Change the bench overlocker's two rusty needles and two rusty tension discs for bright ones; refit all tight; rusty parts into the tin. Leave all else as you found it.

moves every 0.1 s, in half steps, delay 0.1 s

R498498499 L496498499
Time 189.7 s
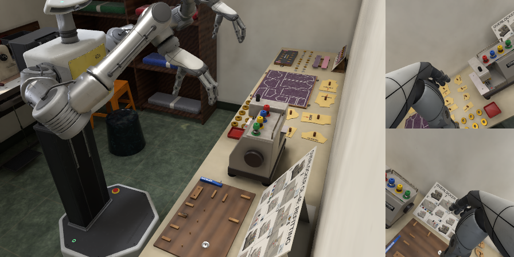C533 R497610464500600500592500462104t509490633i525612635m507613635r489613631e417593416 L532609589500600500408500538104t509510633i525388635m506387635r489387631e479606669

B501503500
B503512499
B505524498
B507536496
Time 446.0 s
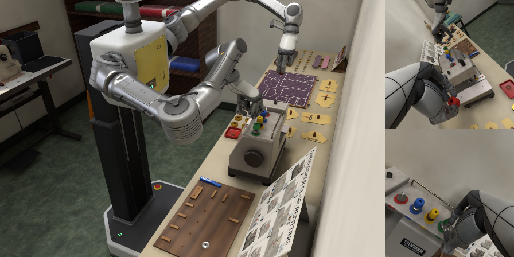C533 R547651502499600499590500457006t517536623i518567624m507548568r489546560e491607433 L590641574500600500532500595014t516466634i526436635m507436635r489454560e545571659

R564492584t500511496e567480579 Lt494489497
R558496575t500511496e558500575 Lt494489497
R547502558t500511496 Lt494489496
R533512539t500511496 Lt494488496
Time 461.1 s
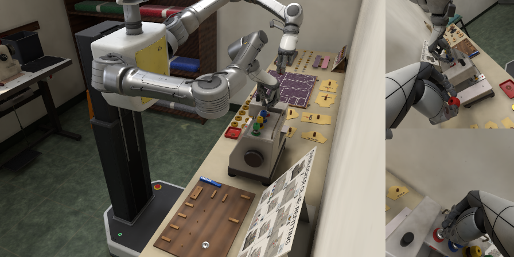C533 R565653524500600500590500457002t517543635i526560636m507562635r489547560e507606455 L590640574500600500532500595014t516466633i526436635m507436635r489454560e545571658

Rt501514495 Lt494489497
R496500499t501514495 Lt494489497
R496502499t501514495 Lt494489497
R496506499t501514495 Lt494489497
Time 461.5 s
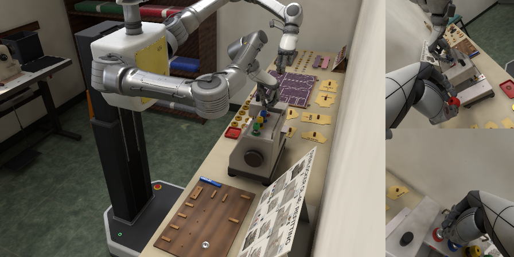C533 R565654524500600500590500457002t517543635i526560636m507562635r489547560e507606455 L590640574500600500532500595014t516466633i526436635m507436635r489454560e545571658

R496508499t501514495 Lt494489497
R496508499t501514495 Lt494489497
R496504499t501514495 Lt494489496
Rt501514495 Lt494489496
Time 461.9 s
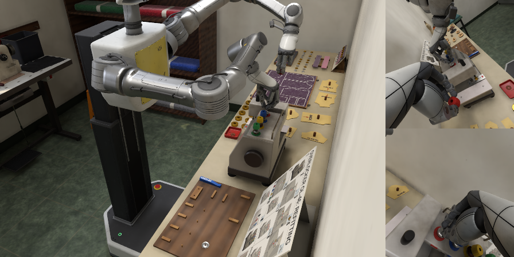C533 R565655524500600500590500457002t517543635i526560636m507562635r489547560e507607455 L590640574500600500532500595014t516466634i526436635m507436635r489454560e545571658

Rt501514495 Lt494489496
Rt501514495m499493497 Lt494489497
R496502499t501514495 Lt494489497
R496508499t501514495 Lt494489497
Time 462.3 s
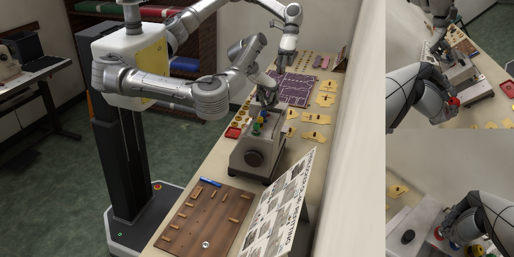C533 R565655524500600500590500457002t517543634i526560636m506562635r489547560e507608455 L590640574500600500532500595014t516466633i526436635m507436635r489454560e545571658

R496514499t501514495m500494497 Lt494489497
R496516499t500514495 Lt494489497
R498512499t500514495 Lt494489497
R498504499t500514495 Lt494489497m500506497
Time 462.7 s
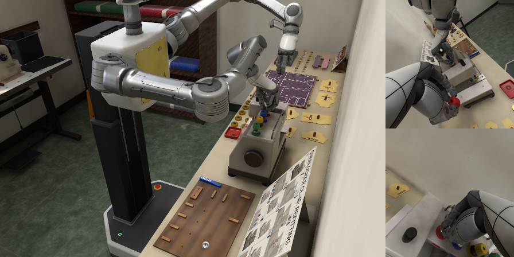C533 R565659524500600500590500457002t517543634i526560636m506562635r489547560e507609455 L590640574500600500532500595014t516466634i526436635m507436635r489454560e545571658

R496500499t500514495 Lt494489497
Rt500514495 Lt494489496
Rt500514495 Lt494489496
Rt500508497i499494498m500496498 Lt494489496
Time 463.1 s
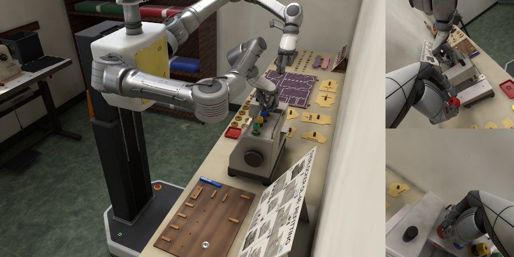C533 R565659524500600500590500457002t517543634i526560636m506562635r489547560e507609455 L590640574500600500532500595014t516466634i526436635m507436635r489454560e545571658

Rt500501500i500499500m500499500 Lt494489497
Rt500499500i500501500m500501500 Lt494489497
Lt494489497
Rt500499500i499501500m500501500 Lt494489497
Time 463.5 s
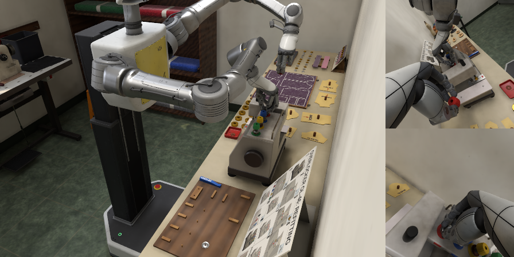C533 R565659524500600500590500457005t517542635i527562637m506563635r489547560e507609455 L590640574500600500532500595014t516466633i526436635m507436635r489454560e545571658

Ri499501500m500501500 Lt494489496
Rt499496500i499504500m500504500 Lt494489496
Rt499492500i500509499m500509500r500498504 Lt494489496
Rt498490499i500511498m500511499r500499505 Lt494489497
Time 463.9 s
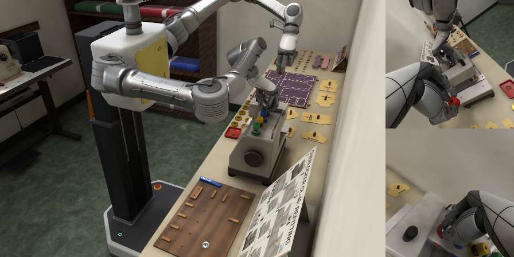C533 R565659524500600500590500457010t517539635i526564636m506566635r489547560e507609455 L590640574500600500532500595014t516466633i526436635m507436635r489454560e545571658

Ri500506499m500507500r500499506 Lt494489497
Ri500501500m500501501r500499506 Lt494489497
Rt500499500r500499505 Lt494489497
Rm500497500r500498504 Lt494489497
